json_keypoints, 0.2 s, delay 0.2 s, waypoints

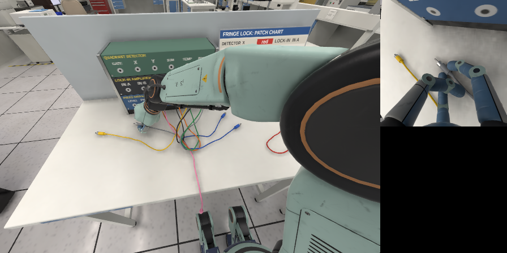R 491 355 877, 31 53 -79, -22 -77 -60, 24, tips 0 29 108, 15 8 146, -13 5 145. Base. Head -9 49. Camera 96 198 1276, 65 -10 -75, -15 -99 0
{"arm": {"points": [453.2, 291.7, 971.2, 495.9, 371.9, 889.9, 486.0, 338.1, 863.3], "thumb": [0.0, 29.1, 108.2], "index": [14.8, 8.0, 146.1], "middle": [-13.2, 5.4, 144.8]}, "base": [0.0, 0.0, 0.000], "head": [-0.150, 0.851]}

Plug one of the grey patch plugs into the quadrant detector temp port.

{"arm": {"points": [453.5, 291.8, 968.2, 495.5, 367.9, 883.8, 487.9, 342.3, 863.5], "thumb": [0.0, 29.3, 108.7], "index": [2.3, 2.2, 141.7], "middle": [0.4, 3.5, 141.1]}, "base": [0.0, -0.4, 0.000], "head": [-0.153, 0.851]}
